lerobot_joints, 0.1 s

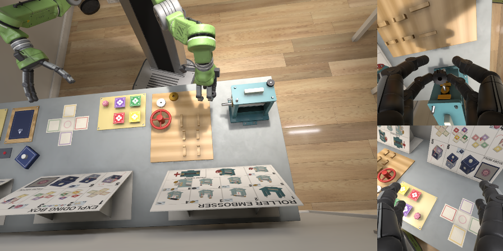R joints -2 -28 72 76 62 -95 78, 566 -45 266, 55 56 -62, 74 -67 5, 126, tips 18 -74 147, 18 74 147, -18 74 147, -18 -74 147. L joints 46 -12 55 79 121 149 79, 382 494 162, 13 8 -99, -99 -7 -14, 38, tips 18 27 146, 18 -26 146, -18 -19 148, -18 19 148. Torso joints 757. Base. Camera 762 632 918, -29 -21 -94, -31 94 -12
{"right_j1.pos": -1.9, "right_j2.pos": -28.1, "right_j3.pos": 72.4, "right_j4.pos": 75.7, "right_j5.pos": 62.1, "right_j6.pos": -95.1, "right_j7.pos": 77.8, "right_grip.pos": 100, "right_thumb_x.pos": 18.4, "right_thumb_y.pos": -73.9, "right_thumb_z.pos": 146.7, "right_index_x.pos": 18.4, "right_index_y.pos": 73.7, "right_index_z.pos": 146.7, "right_middle_x.pos": -18.4, "right_middle_y.pos": 73.7, "right_middle_z.pos": 146.7, "right_ring_x.pos": -18.4, "right_ring_y.pos": -73.7, "right_ring_z.pos": 146.7, "left_j1.pos": 45.8, "left_j2.pos": -12.2, "left_j3.pos": 54.9, "left_j4.pos": 79.3, "left_j5.pos": 121.4, "left_j6.pos": 149.0, "left_j7.pos": 78.7, "left_grip.pos": 30, "left_thumb_x.pos": 18.4, "left_thumb_y.pos": 27.2, "left_thumb_z.pos": 146.4, "left_index_x.pos": 18.4, "left_index_y.pos": -26.4, "left_index_z.pos": 146.2, "left_middle_x.pos": -18.4, "left_middle_y.pos": -19.3, "left_middle_z.pos": 148.4, "left_ring_x.pos": -18.4, "left_ring_y.pos": 19.3, "left_ring_z.pos": 148.4, "t1.pos": 757.4, "forward.pos": 0.0, "left.pos": 0.0, "turn_left.pos": 0.0}

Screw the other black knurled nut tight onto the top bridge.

{"right_j1.pos": -1.9, "right_j2.pos": -28.1, "right_j3.pos": 72.4, "right_j4.pos": 75.7, "right_j5.pos": 62.1, "right_j6.pos": -95.1, "right_j7.pos": 77.8, "right_grip.pos": 100, "right_thumb_x.pos": 18.4, "right_thumb_y.pos": -73.8, "right_thumb_z.pos": 146.7, "right_index_x.pos": 18.4, "right_index_y.pos": 73.6, "right_index_z.pos": 146.7, "right_middle_x.pos": -18.4, "right_middle_y.pos": 73.6, "right_middle_z.pos": 146.7, "right_ring_x.pos": -18.4, "right_ring_y.pos": -73.6, "right_ring_z.pos": 146.7, "left_j1.pos": 46.4, "left_j2.pos": -8.2, "left_j3.pos": 49.8, "left_j4.pos": 84.0, "left_j5.pos": 122.1, "left_j6.pos": 147.4, "left_j7.pos": 93.5, "left_grip.pos": 30, "left_thumb_x.pos": 18.4, "left_thumb_y.pos": 27.4, "left_thumb_z.pos": 146.5, "left_index_x.pos": 18.4, "left_index_y.pos": -26.7, "left_index_z.pos": 146.3, "left_middle_x.pos": -18.4, "left_middle_y.pos": -6.9, "left_middle_z.pos": 144.6, "left_ring_x.pos": -18.4, "left_ring_y.pos": 6.9, "left_ring_z.pos": 144.7, "t1.pos": 757.5, "forward.pos": 0.0, "left.pos": 0.0, "turn_left.pos": 0.0}
